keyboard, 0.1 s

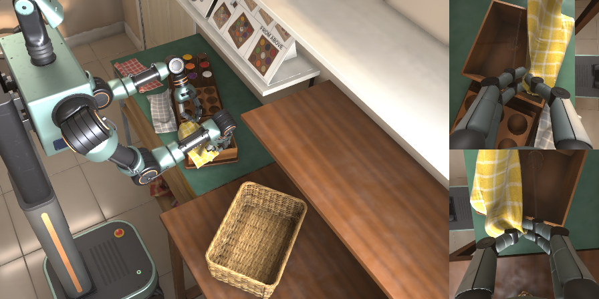R 8 1379 1197, -10 94 32, 86 -8 50, 0, tips 0 -6 142, 12 0 141, -12 6 144. L -86 1381 1356, 33 85 -41, -86 9 -51, 0, tips 0 8 146, 12 -5 147, -12 1 143. Base. Camera 1484, 2 76 65, 100 -3 0

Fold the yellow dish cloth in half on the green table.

R> a5 r1 s3 L> a5 r1 s3
